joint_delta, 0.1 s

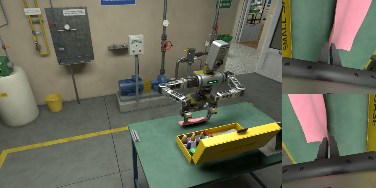R joints 93 82 -91 104 -83 92 -68, 377 -404 77, -4 10 -99, 100 1 -4, 7. L joints 89 -17 -86 67 -91 88 -6, 377 -188 75, -2 -10 -99, -100 -1 3, 7. Torso joints 368. Base. Camera 1458 -1076 1037, -84 22 -49, 26 96 -2

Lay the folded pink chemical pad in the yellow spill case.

R516519520520506509503501 L524505510526499510522501 B500500500
